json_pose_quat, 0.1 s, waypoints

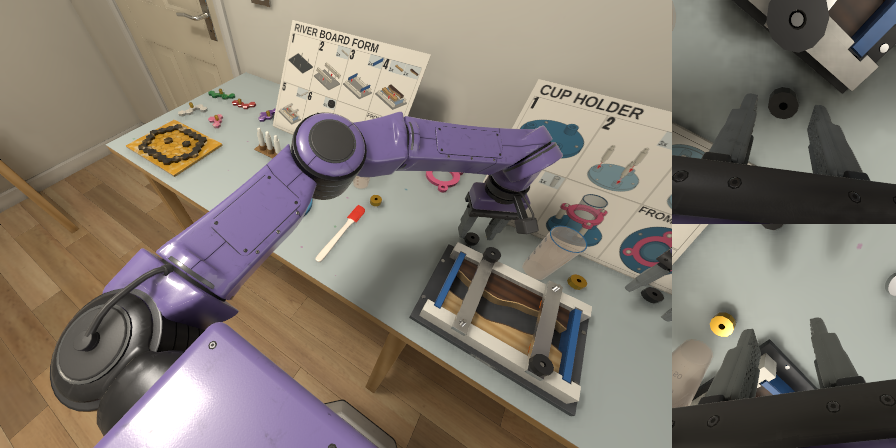R 584 -286 89, -1 1 -100, -46 -89 0, 48. L 601 2 41, 1 1 -100, -47 88 0, 48. Base. Head 34 52. Camera 113 42 545, 51 35 -78, 56 -83 0
{"right": {"position": [0.584, -0.286, 0.089], "rotation": [0.003, -0.972, 0.237, 0.008], "gripper": 0.048}, "left": {"position": [0.601, 0.002, 0.041], "rotation": [0.004, -0.240, 0.971, 0.003], "gripper": 0.048}, "base": [0.000, 0.000, 0.000], "head": [0.600, 0.900]}

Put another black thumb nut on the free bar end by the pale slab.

{"right": {"position": [0.654, -0.334, 0.070], "rotation": [0.002, -0.986, 0.166, 0.003]}, "left": {"rotation": [0.003, -0.236, 0.972, 0.001]}, "head": [0.593, 0.900]}
